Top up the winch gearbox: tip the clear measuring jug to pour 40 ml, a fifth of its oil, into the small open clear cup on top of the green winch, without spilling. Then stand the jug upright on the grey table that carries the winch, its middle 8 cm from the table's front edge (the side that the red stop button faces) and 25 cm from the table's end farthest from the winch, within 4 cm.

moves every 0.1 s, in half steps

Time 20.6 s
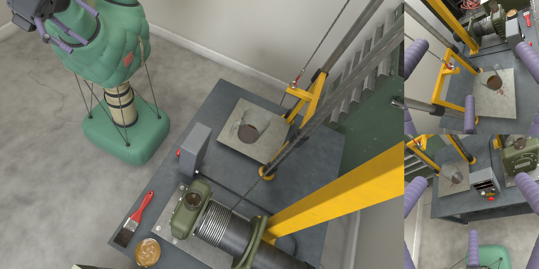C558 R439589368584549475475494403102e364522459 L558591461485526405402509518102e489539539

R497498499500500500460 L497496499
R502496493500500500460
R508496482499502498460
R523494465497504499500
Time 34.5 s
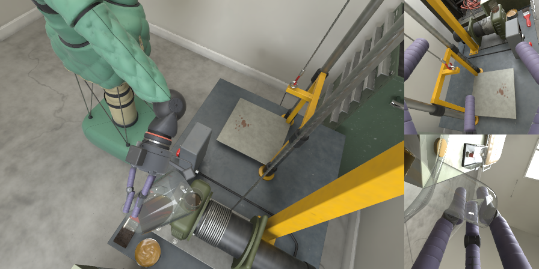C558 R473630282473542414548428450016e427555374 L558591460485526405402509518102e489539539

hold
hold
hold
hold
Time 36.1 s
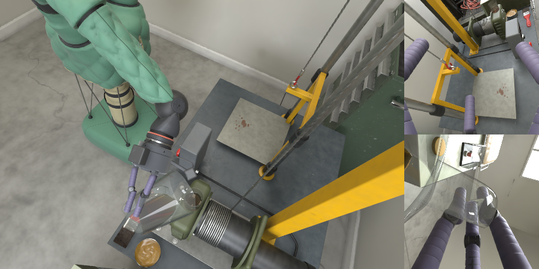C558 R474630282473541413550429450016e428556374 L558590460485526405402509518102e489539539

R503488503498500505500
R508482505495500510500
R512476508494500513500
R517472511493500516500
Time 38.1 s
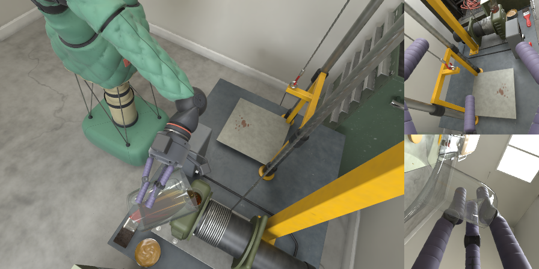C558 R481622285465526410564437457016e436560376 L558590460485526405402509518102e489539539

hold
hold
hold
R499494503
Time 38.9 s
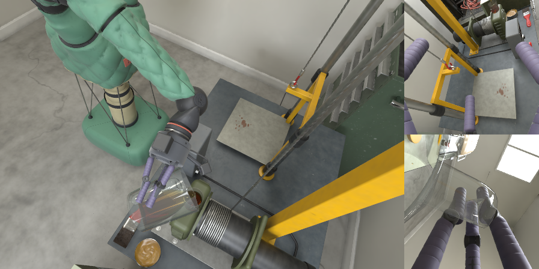C558 R481621285465526410565437457016e436560376 L558590460485526405402509518102e489539539

R499496503
hold
hold
hold
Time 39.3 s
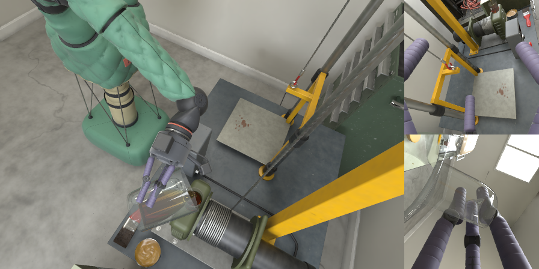C558 R481621285465525410565438457016e436560376 L558590460485526405402509518102e489539539

hold
hold
hold
hold
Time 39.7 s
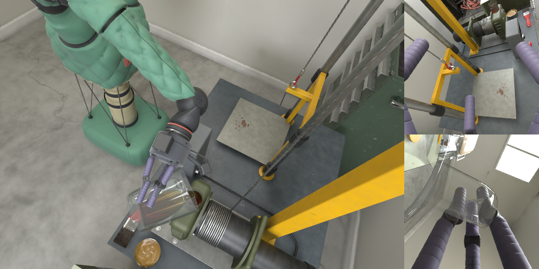C558 R481621285465525410565438457016e436560376 L558590460485526405402509518102e489539539

hold
hold
hold
hold
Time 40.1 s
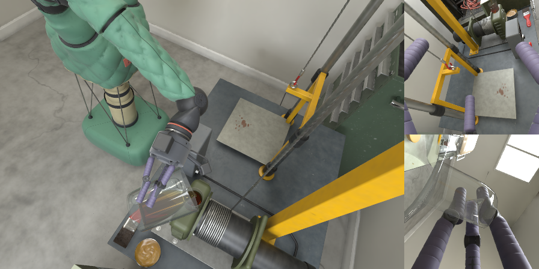C558 R481621285465525410565438457016e436560376 L558590460485526405402509518102e489539539

R491502499503500492500
R483512496507500484500
R470524490509500475500
R460534486513500467500
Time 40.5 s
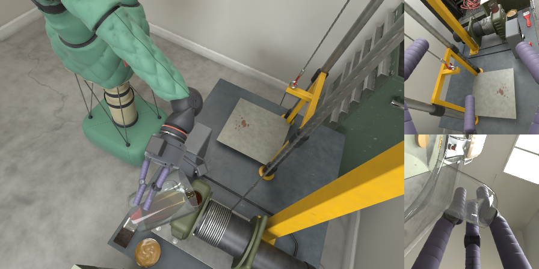C558 R478624284468532411559433454016e434559376 L558591460485526405402509518102e489539539

R455538483516500459500
R456536485517500457500
R459530488519500456500
R464524490517500457500
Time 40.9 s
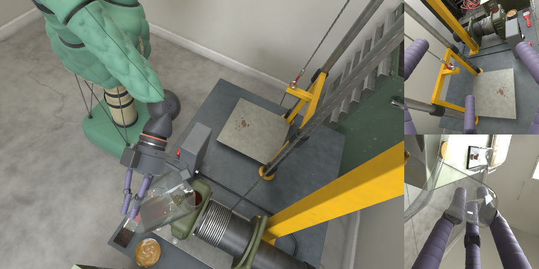C558 R472631281477546414543426448016e425554374 L557590460485526405402509518102e489539539

R468518495517500457500
R471512503517500457500
R473506519519498456500
R474500534519496456500
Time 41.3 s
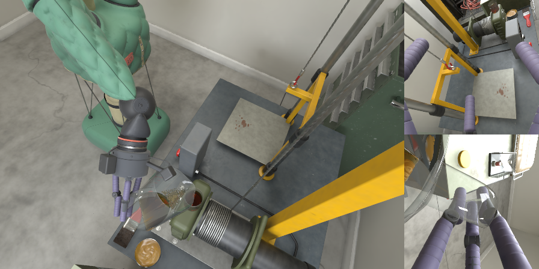C558 R466634281493561421521424439016e415548375 L558591460485526405402509518102e489539539

R479498557520496458500
R487498578518494459500
R503500602519494460500
R518504622518494463500
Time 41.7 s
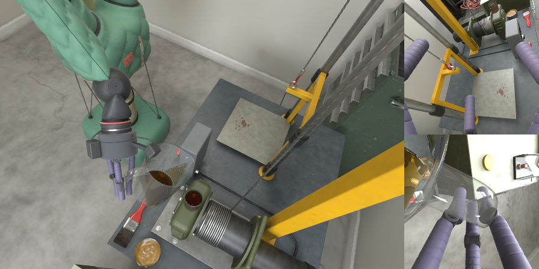C558 R465635295512568428505427432016e405539380 L557590460485526405402509518102e489539539

R532508631517494467500
R542512634514492471500
R547512632513492473500
R549512631512492476500e504482526
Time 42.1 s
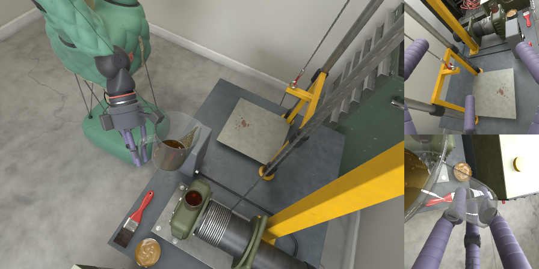C558 R472637318527571435496433426016e401533388 L558591460485526405402509518102e489539539

R553512630512490480500
R556512628511488483500
R559510625509486486500
R561510624508486486500
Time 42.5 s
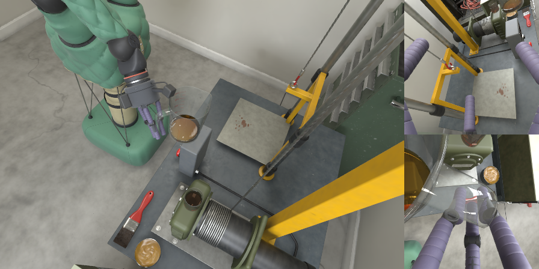C558 R482640340537571441495438422016e402531392 L558591460485526405402509518102e489539539

R563510623506484489500
R565510623505482492500
R568510619504478494500
R568510619504478494500
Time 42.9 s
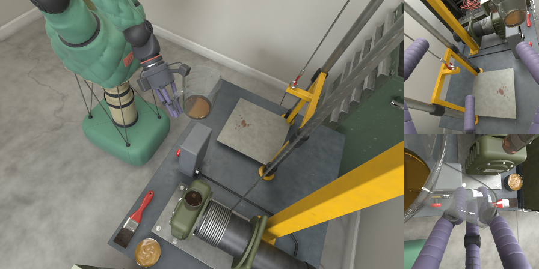C558 R494642361546571447501440420016e408531396 L558591461485526405402509518102e489539539

R572510618503476497500
R574512617503474497500
R575518615501472497500
R573526611501472497500
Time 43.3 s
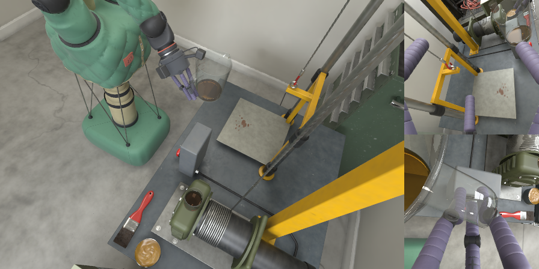C558 R507645381554571455513440421016e418533401 L558591461485526405402509518102e489539539

R573540605502470499500
R573554598502468499500
R569574585502466499500
R564590571503466497500
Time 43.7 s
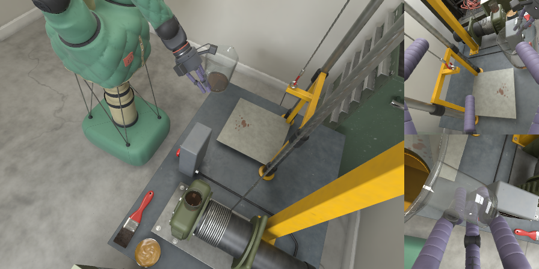C558 R520656397561571466527440424016e431539405 L558591461485526405402509518102e489539539

R555606552503466497500
R544616536503468497500
R535624523502472499500
R528628517502474499500
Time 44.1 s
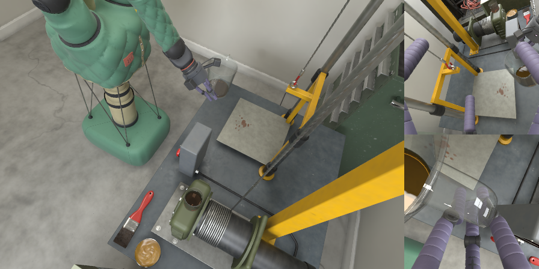C558 R528676404566571478540441430016e445555403 L558591461485526405402509518102e489539539

R523630510502478499500e564618471
R518630508501482497500e559618470
R513622506501486497500
R510614503501490497500
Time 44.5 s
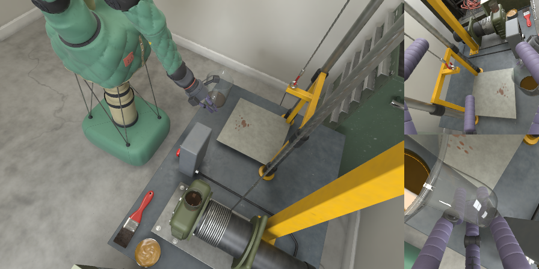C558 R532699406569571485547441435016e455574399 L558591461485526405402509518102e489538539

R504600500502492499500
R502588499
R499570498
R497556499
